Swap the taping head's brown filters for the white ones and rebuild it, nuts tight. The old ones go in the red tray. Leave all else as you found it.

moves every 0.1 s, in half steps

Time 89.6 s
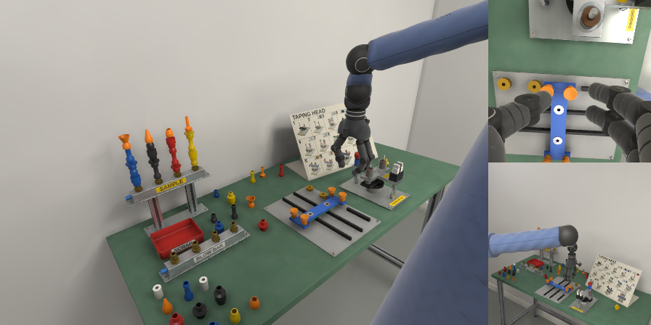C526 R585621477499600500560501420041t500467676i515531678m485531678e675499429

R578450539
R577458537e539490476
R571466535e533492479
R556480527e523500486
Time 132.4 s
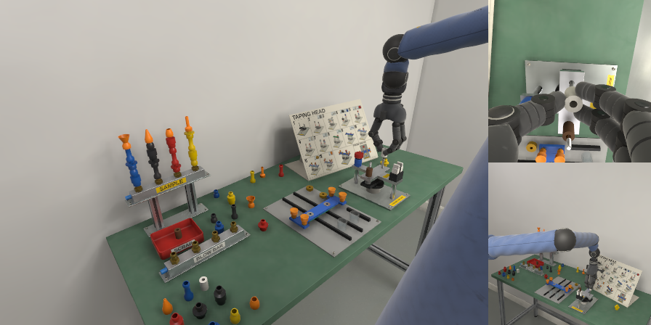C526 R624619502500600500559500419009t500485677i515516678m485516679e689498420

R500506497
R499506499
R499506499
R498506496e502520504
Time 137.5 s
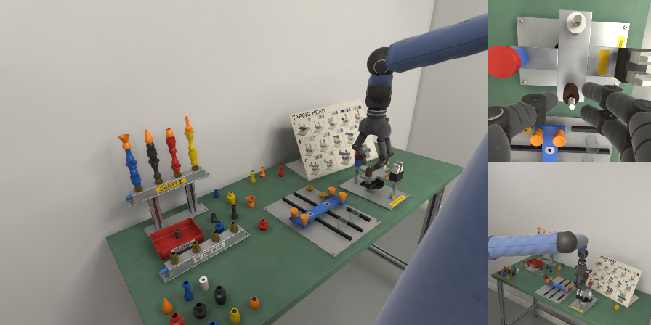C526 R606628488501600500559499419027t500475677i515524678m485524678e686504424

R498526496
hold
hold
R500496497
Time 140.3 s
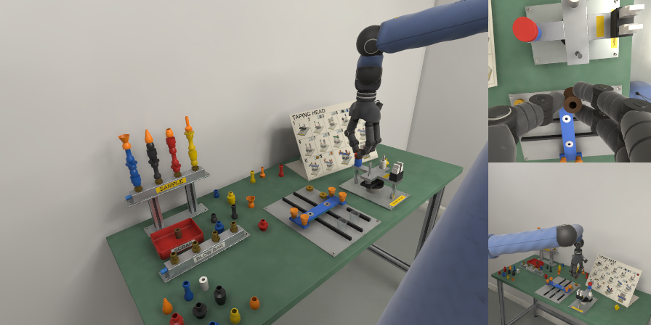C526 R591611483500600500544500410009t500483676i515513678m485517679e681496425

R396508462500530500500e434500534
R396510462500530500500e432510536
R396512462499528501500e431512534
R398512464499528501500e428510532
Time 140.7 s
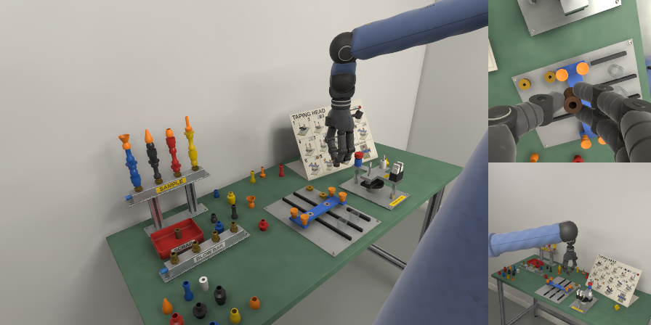C526 R569614476500600500524499403009t500483676i515513678m485517679e666496432

R398510464500530500500e424510530
R395508464501530501500e422512529
R395512464501528501500e422512526
R395510464500528503500e419514524
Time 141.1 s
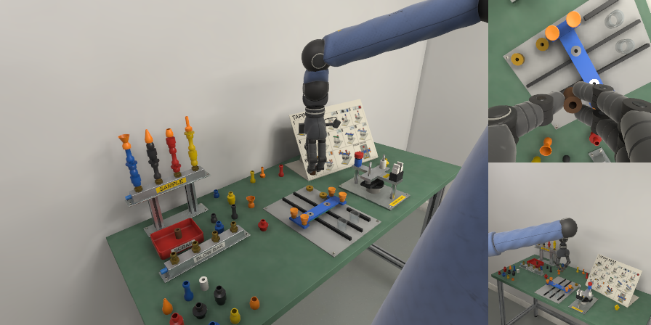C526 R549616470500600500505500400009t500483676i515513678m485517679e648497438

R396512462499530501500e410500518
R396510462500530500500e402486513
R396510462501530501500e403496512
R396510462501530501500e410514513
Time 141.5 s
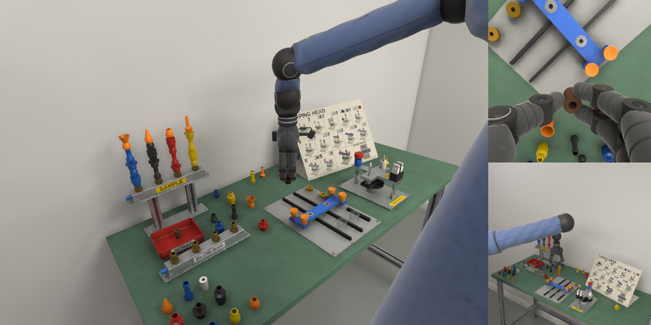C526 R524620461500600500480500402009t500483676i515513678m485517679e627495442

R398510464501528501500e411524511
R396512462500528500500e408528508
R395512464499530501500e407528504
R395512464501530501500e405526500
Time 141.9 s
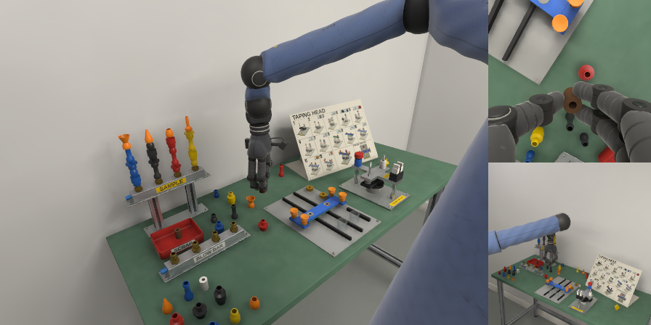C526 R502623454500600499459499409009t500483676i515513678m485517679e607500443

R398510464501528501500e406524496
R396510462501528501500e406528493
R396510462501530501500e400512485
R396512462501530501500e393498475
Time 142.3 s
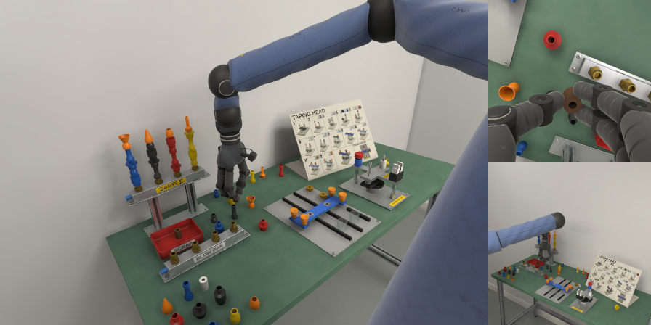C526 R482625448500600500442500418009t500483676i515513678m485517679e585503441

R396512462501528501500e397508474
R395512464501528501500e401526475
R396512465501530501500e401534472
R398516464501530501500e404540469
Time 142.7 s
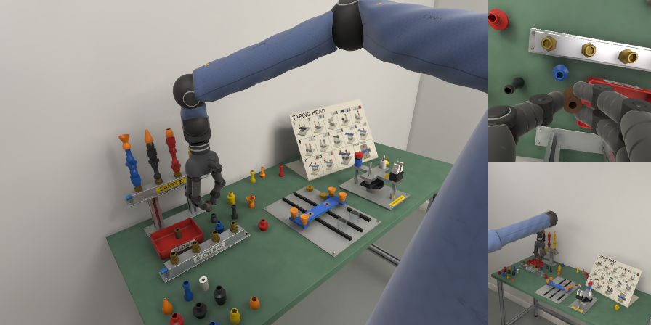C526 R457629440501600500424500435009t500483676i515513678m485517679e563506436

R399522462501528501500e405544465
R406528466501528501500e412544463
R415530469501526501500
R434526475501520501500
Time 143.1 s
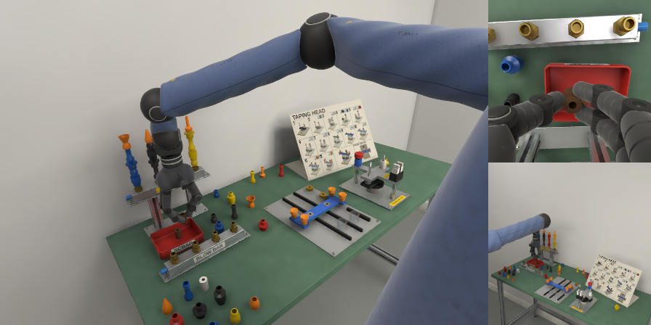C526 R438635433501600500413501451009t500483676i515513678m485517679e544514428

R452518481501514501500
R474508490
hold
hold
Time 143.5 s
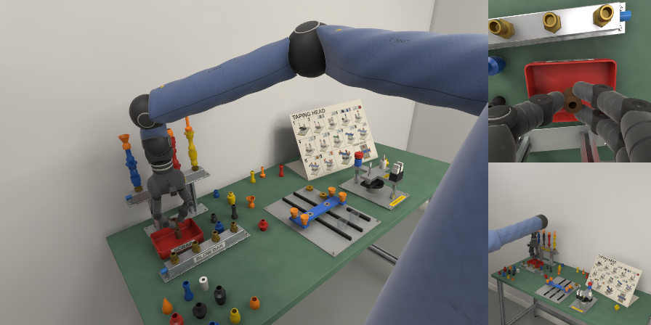C526 R433637432501600500411501455009t500483676i515513678m485517679e537518424

hold
hold
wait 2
R501500499
hold
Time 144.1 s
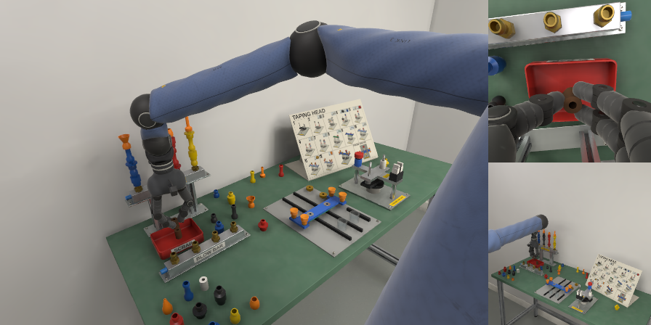C526 R434637432500600500411500455009t500483676i515513678m485517679e538518425

hold
Rt500507498m500491497
hold
R500506497500502500500
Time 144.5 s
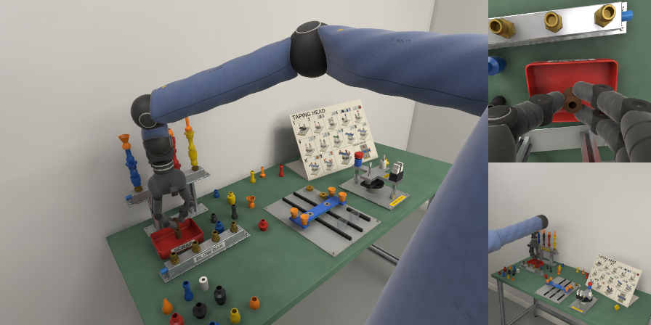C526 R434638432500600500411500455009t500483677i515513678m485517679e538518425

R500524494
R501542493
R501552493
R500552494
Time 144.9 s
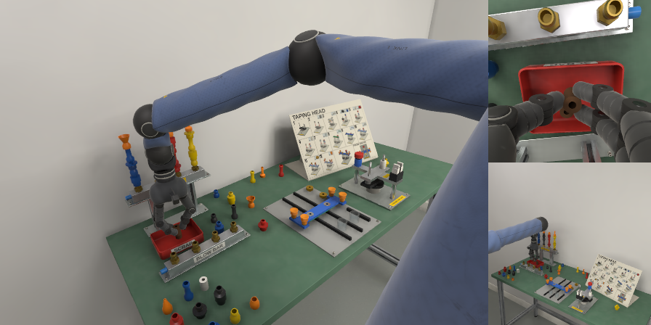C526 R434646431500600500410500456009t500483677i515513678m485517679e537524425

R501542496e493528499
R503532497e493518499
R501522499e493518499
R500512497
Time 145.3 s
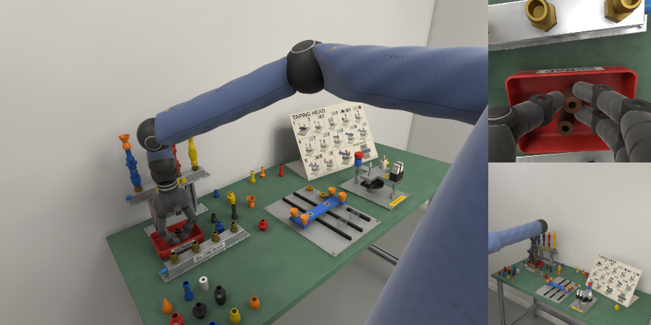C526 R434654431500600500410500456009t500483677i515513678m485517679e536528424

hold
R500500497
hold
hold
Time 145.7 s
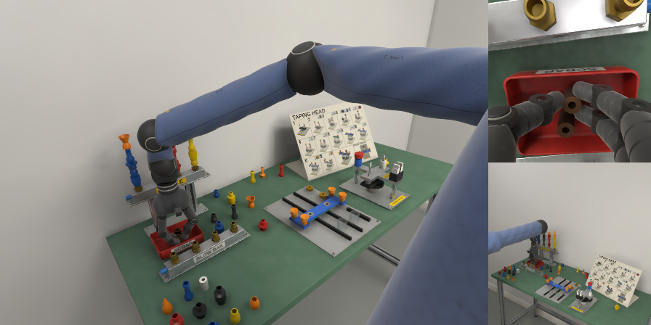C526 R434654431500600500410500456009t500483677i515513678m485516678e536528424

R500498497t500504498i500498499m500496498
Rt500501500i500500501m500500501
Rt500498500i500502500m500502500
R500494497t500497500i500503500m500503500
R500478497t500496500i500504500m500504500
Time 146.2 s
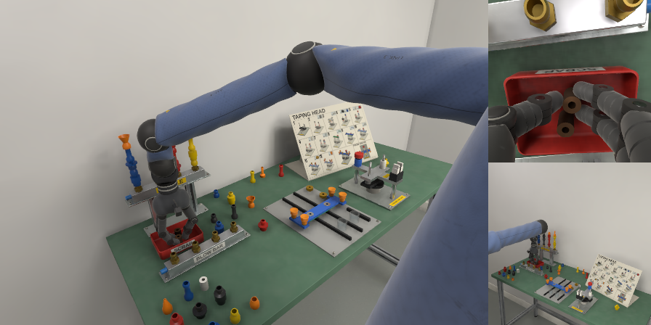C526 R434654431500600500410500456013t500480677i515514678m485518679e536528424

R500462497t500492500i500511500m500508500
R505454491500492500500t500494500m500506500
R509456481500482500500i500507500
R513464474500474500500m500501499
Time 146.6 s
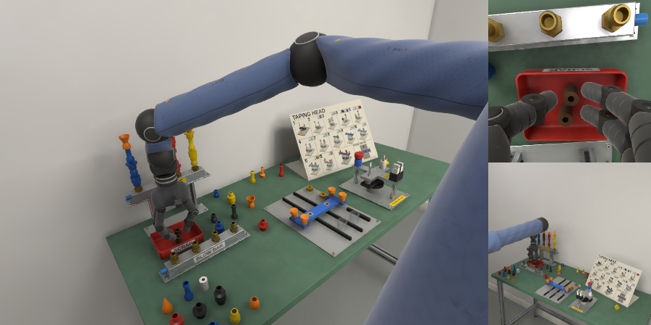C526 R435646429500600500413500450028t500474677i515524678m485525679e538522425

R517472467500468500500
R520480464500464500500e509470502
R520482464499462499500t500501500
R521484462499462499500
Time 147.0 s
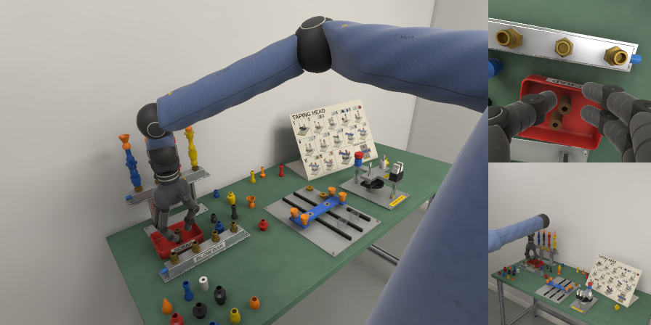C526 R439641422500600501429500430028t500473677i515524678m485525678e541515426

R519486461499464499500
R519486461500464500500
R521490459500464500500
R522496461499464499500
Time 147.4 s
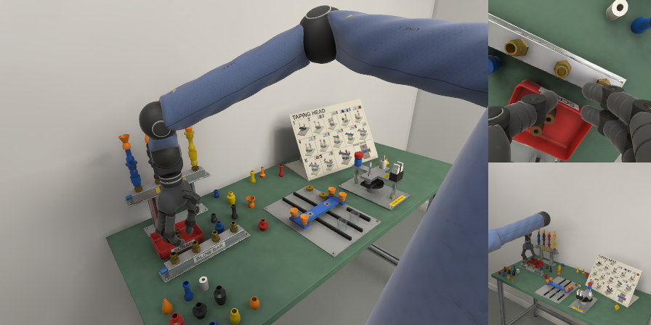C526 R443639414499600501450500413027t500474677i515524678m485525678e544510427

R521498462499464499500
R521498462500462500500e504480498
R521498459500462500500
R522498458499464499500
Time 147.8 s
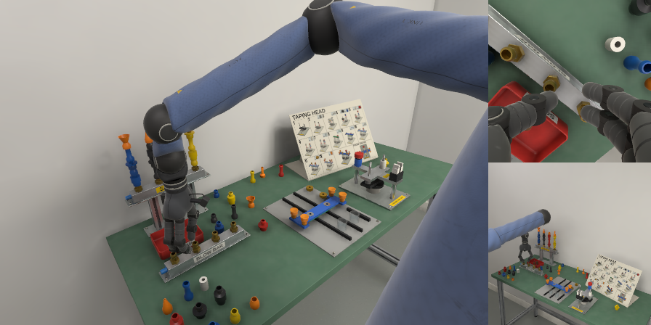C526 R448639407499600500476500403027t500474677i515524678m485525678e545506427

R521498459499464499500
R521500462499464499500
R522502461500464500500
R521504459500464500500
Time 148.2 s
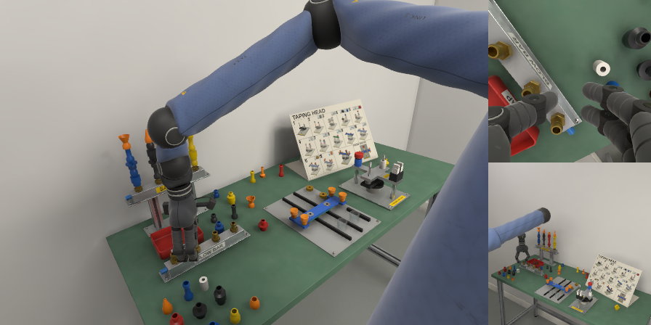C526 R453639399500600500503500400027t500474677i515524678m485525678e546503427

R521506459500464500500
R519508461499462499500e493490493
R519508461499464499500
R518508462500464500500
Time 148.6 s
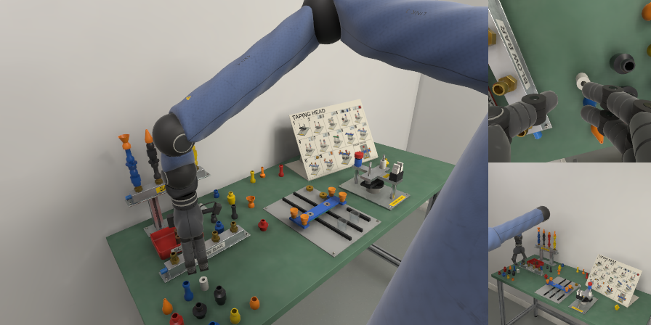C526 R457641390500600500530500405027t500474677i515524678m485525678e545500426

R518508468500464500500
R512504478500454500500
R504500490500440500500e488478486
R498498496500422500500e483466480
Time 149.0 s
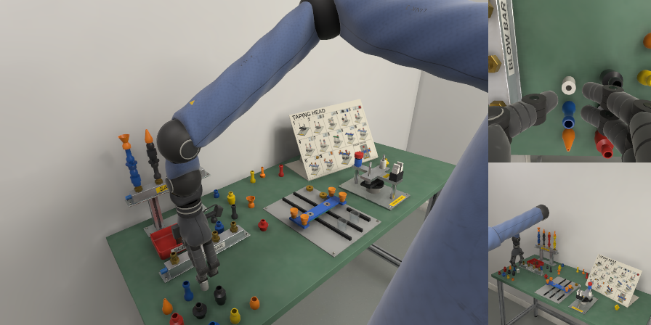C526 R460643386499600500561500421027t500474677i515524678m485525678e544497424

R497496497499406499500
R499496499500398500500
R500498497500396500500e479462473
R500498497500396500500
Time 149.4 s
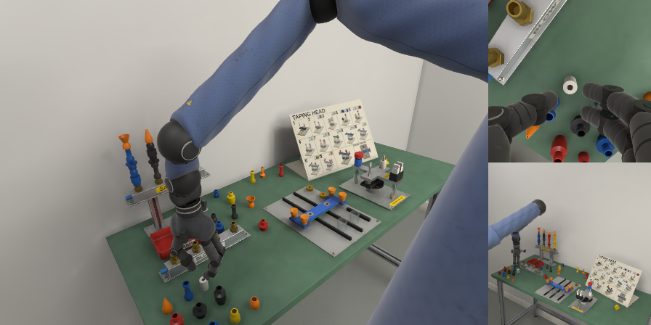C526 R460643386500600500598500481027t500474677i515524678m485525678e540488418

R499496499500396500500
R500496497500394500500e477460466
R500498497500394500500
R499498499500396500500
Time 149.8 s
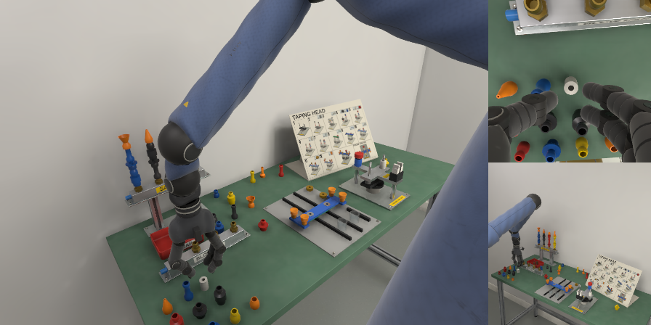C526 R459643386500600500583500556027t500474677i515524678m485525678e535479411

R500498497500396500500e474464460
R500498497500400500500e486480477
R500496497500410500500e512520519
R501498499500428500500e529546548
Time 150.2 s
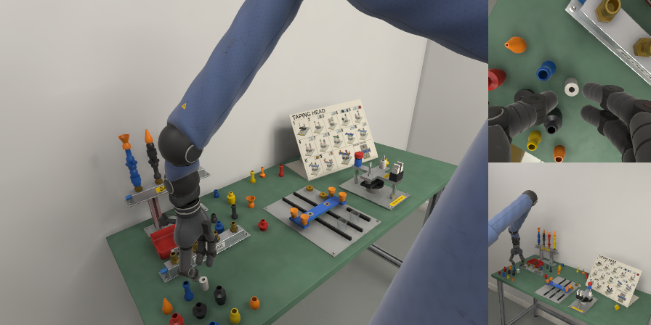C526 R459642386500600500525500597027t500474677i515524678m485525678e533475407

R501498501500448500500e525546544
R501500499500468500500e514530526
R500498497500486500500
hold
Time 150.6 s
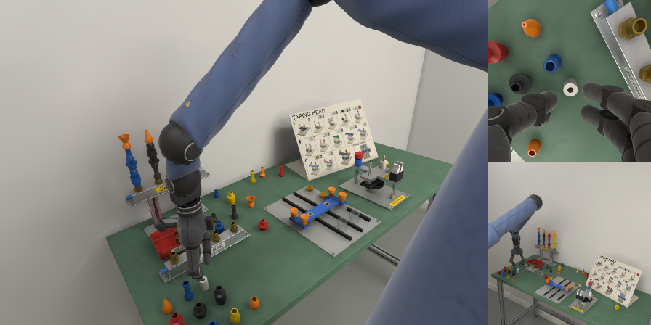C526 R460643386500600500498500600027t500474677i515524678m485525678e536481413

hold
hold
R500516497e502536518
R500532497e504566531
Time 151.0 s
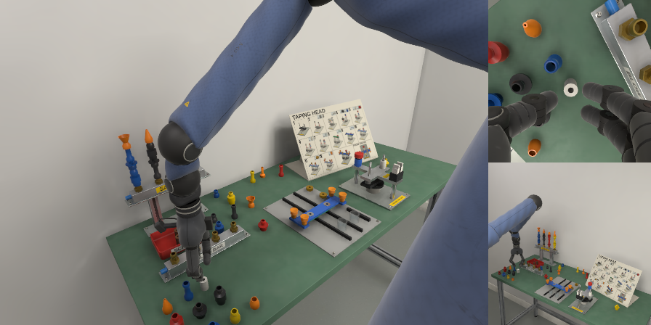C526 R459643386500600500498500600027t500474677i515524678m485525678e537483414

R500542497e500562524
R499542499
R501536496
R500524494
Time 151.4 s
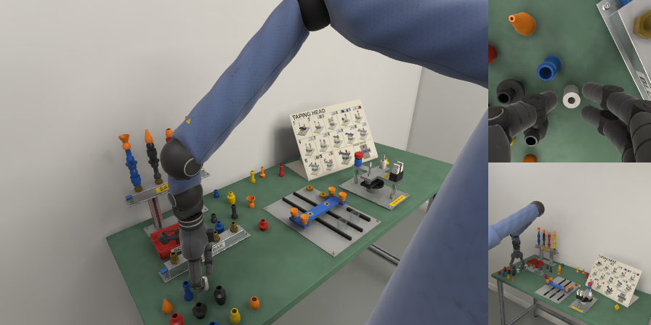C526 R460653386500600500498500600027t500474677i515524678m485525678e536493418

R500512497
hold
hold
hold
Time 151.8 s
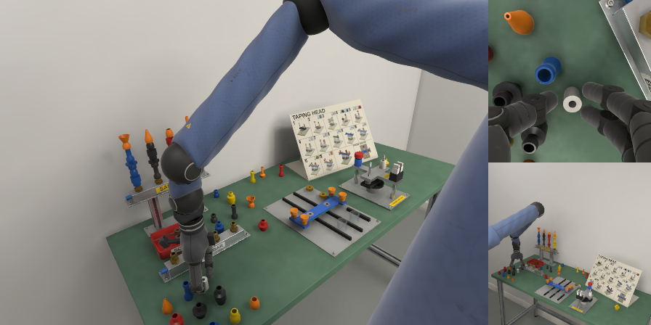C526 R460654386500600500498500600027t500474677i515524678m485525678e535495418

Rt500506500i500495500m500496500
hold
Rt500506500i500495500m500496500
Rt500506500i500495500m500496500
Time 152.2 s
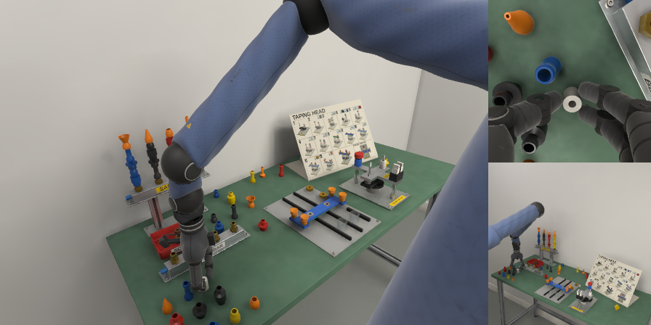C526 R460654386500600500498500600017t500480677i515519678m485521678e535495418

Rt500506500i500495500m500496500
Rt500506500i500495500m500496500
Rt500501500i500495500m500501500
Rt500503498i500498499m500499499
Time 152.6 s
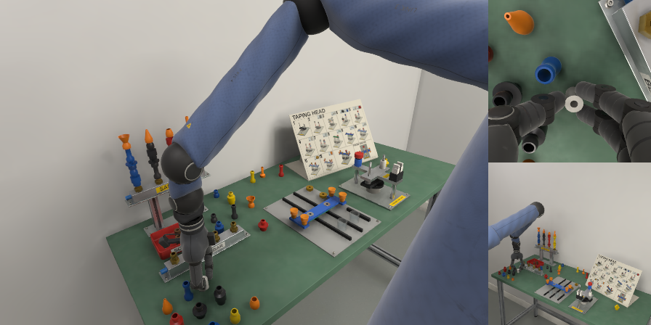C526 R460654386500600500498500600011t500484677i515516679m485520678e535495418

Rt500505497i500497498m500496498
Rt500508496i500496497m500494498
R506490503500504500500t500506498i500496498m500495499
R517474511500514500500
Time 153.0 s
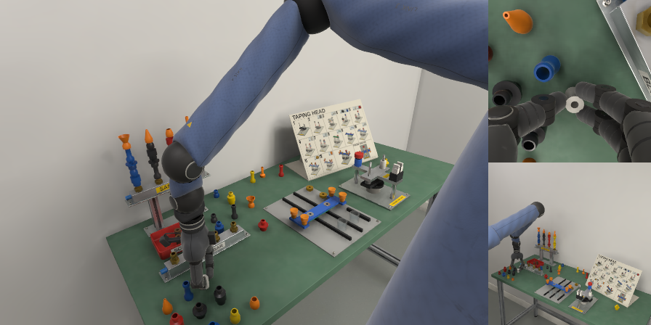C526 R460653387500600500501500600009t500485676i515515677m485519678e536494418

R538464524500524500500
R560466538500530500500
R572472549500536500500
R575478552499538499500
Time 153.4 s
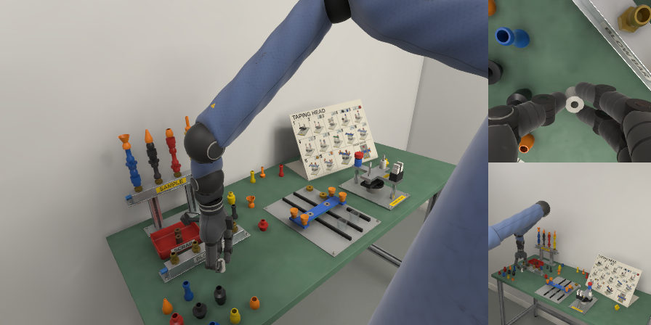C526 R473647395500600500524500597009t500485676i515515677m485519678e550490425

R577480552499538499500t500506498i500496499m500495498
R577480552501538499500m500494498
R576478550501538499500i500495499e582488529
R574478549499538499500t500507497e585488526
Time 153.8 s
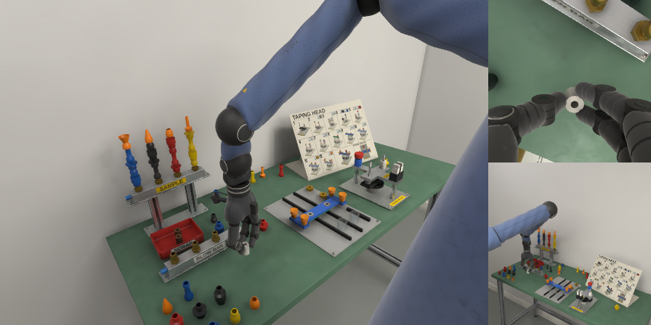C526 R490643407500600500550500586009t500486676i515515678m485519678e569488433

R575478552499538499500i500495498
R576480553501538499500
R576480553501538499500
R576480550500538497500
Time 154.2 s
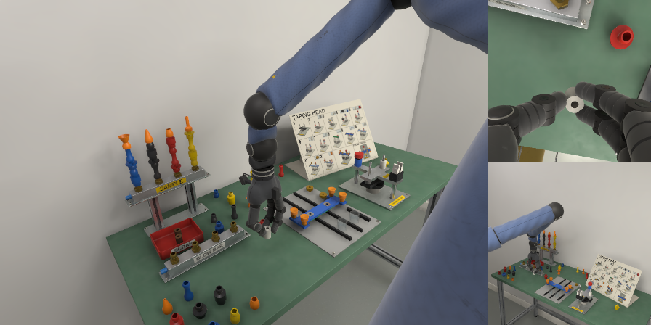C526 R507639419500600500573500569008t500486676i515515678m485519678e589486437

R576480550499538499500e590492511
R575478552500536500500
R575478552501536499500e602514512
R576480550501538499500e611534515
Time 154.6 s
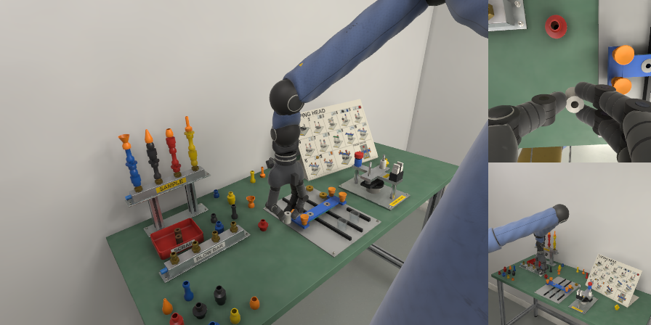C526 R523635430500600500589500546008t500486676i515515678m485519678e610485439

R577480552501538499500
R576478553501538499500e603528502
R573478550500538497500e606540502
R576480550499538499500e597528494
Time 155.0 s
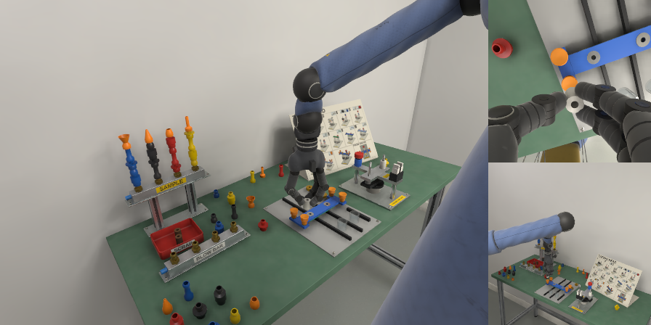C526 R540631442500600499598501519008t500486676i515515678m485519678e633492440

R576480550501538499500
R575478552501538499500
R575478552501538499500
R575478552501538499500
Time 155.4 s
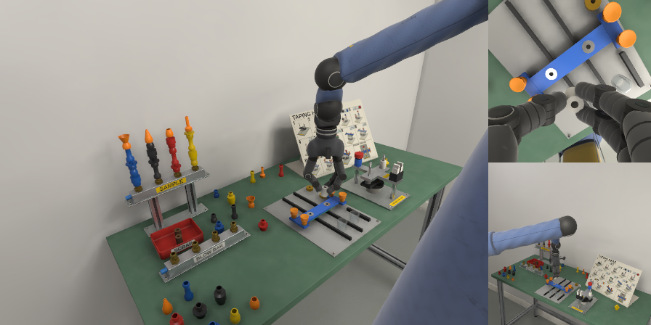C526 R556627454500600500600500491008t500486676i515515678m485519678e651493436

R575478552501538499500e567504480
R575478552500538500500e563502479
R576480550500538500500e561504477
R576478550501538499500
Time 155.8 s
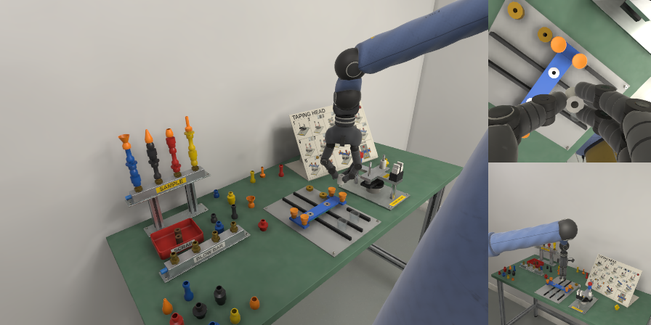C526 R573623465499600499593501463008t500486676i515515678m485519678e666493431

R575478552501538499500
R575478552500538497500
R576478553500538497500
R575478552501536499500e543506480
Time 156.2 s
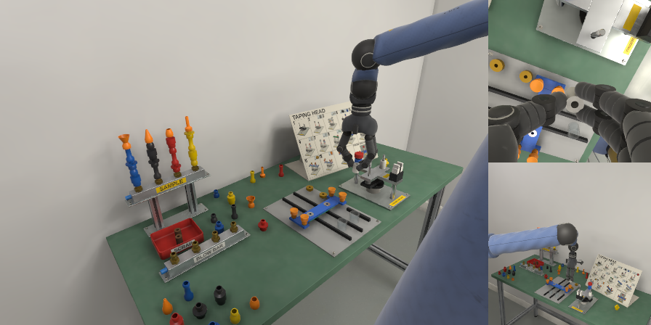C526 R590619477500600499579500439008t500486676i515515678m485519678e678495426

R573480548501536499500e536504481
R570482545501534499500e530506484
R558486540501530499500
R542492531501522499500
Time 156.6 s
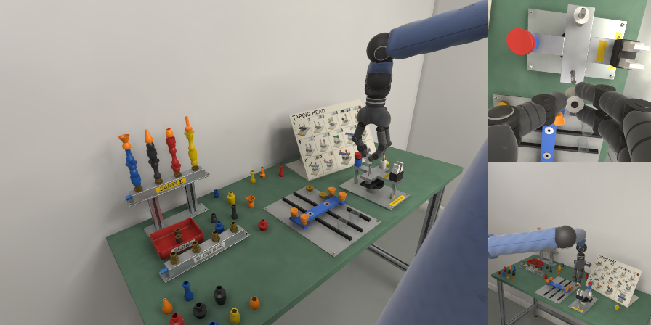C526 R604616487499600500562500422008t500486676i515515678m485519678e685496422

R525498517501514499500
hold
hold
hold
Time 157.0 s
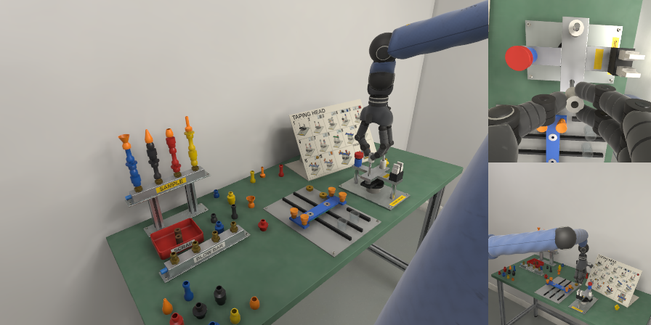C526 R606616488500600500559500419008t500486676i515515678m485519678e686497422

Rt500506498m500493498
hold
R498494496
hold
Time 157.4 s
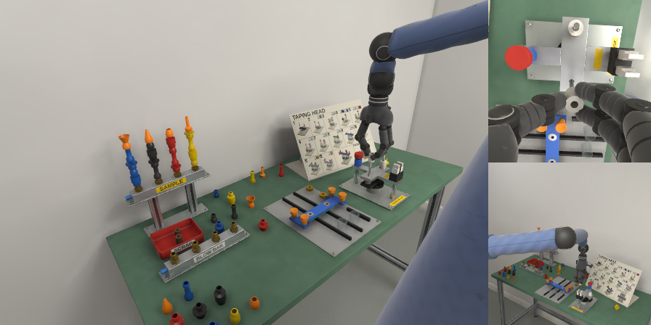C526 R606616488500600500559500419009t500485676i515515678m485518678e686497422

hold
hold
R499498499
hold
R499500499
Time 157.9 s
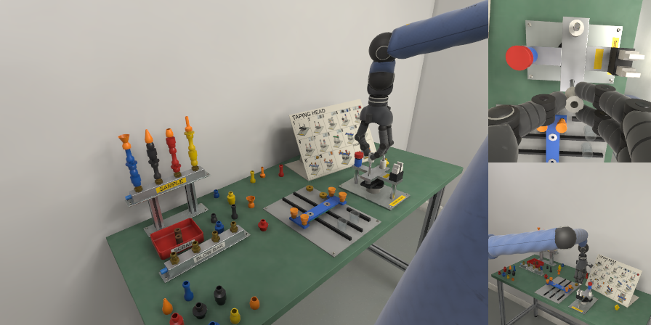C526 R606616488500600500559500419009t500485676i515515678m485518678e686497422

R499502499
R499504499
R498506496
R498508496
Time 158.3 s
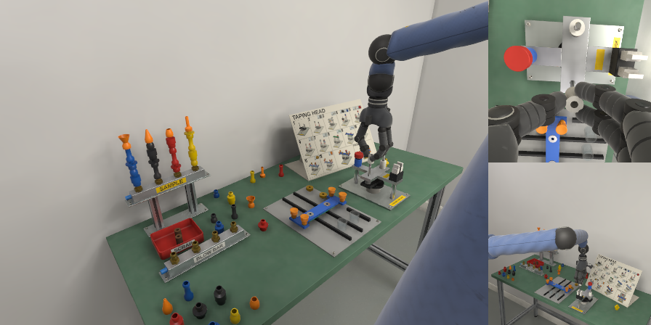C526 R606618488500600500559500419009t500485676i515515678m485518678e686497422

R500508497
R499508499
R497506497
R498506496
